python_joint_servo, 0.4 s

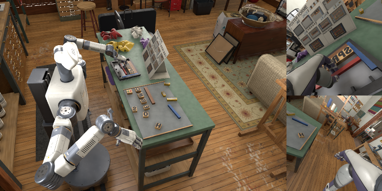R joints 87 95 -56 129 -92 83 -144, 403 -381 269, 0 0 -100, 100 0 0, 96, tips 15 -12 123, 21 106 124, 4 106 125, -13 107 122, -28 104 102. L joints 84 112 -102 111 69 -39 28, 369 593 39, 0 0 -100, -94 -33 0, 8, tips 15 -35 124, 24 -58 125, 6 -58 125, -10 -42 56, -22 -42 51. Torso joints 660. Base. Camera 403 -1016 1249, 7 71 -70, 100 -7 3
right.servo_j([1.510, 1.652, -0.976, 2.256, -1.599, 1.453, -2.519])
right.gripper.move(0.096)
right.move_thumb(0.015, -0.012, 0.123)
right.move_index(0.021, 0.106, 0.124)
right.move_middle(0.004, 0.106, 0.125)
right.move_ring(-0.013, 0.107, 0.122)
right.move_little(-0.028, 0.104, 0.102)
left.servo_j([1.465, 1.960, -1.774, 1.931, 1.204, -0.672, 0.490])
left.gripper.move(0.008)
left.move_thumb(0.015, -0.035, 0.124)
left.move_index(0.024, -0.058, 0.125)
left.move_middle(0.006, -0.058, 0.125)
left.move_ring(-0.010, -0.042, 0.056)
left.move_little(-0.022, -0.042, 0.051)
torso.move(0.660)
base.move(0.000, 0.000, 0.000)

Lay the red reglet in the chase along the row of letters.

right.servo_j([1.510, 1.653, -0.976, 2.257, -1.599, 1.452, -2.520])
left.servo_j([1.454, 1.940, -1.820, 1.924, 1.149, -0.625, 0.544])
left.gripper.move(0.000)
left.move_thumb(0.015, -0.039, 0.123)
left.move_index(0.023, -0.056, 0.124)
left.move_middle(0.006, -0.056, 0.124)
left.move_ring(-0.010, -0.043, 0.056)
left.move_little(-0.021, -0.042, 0.051)
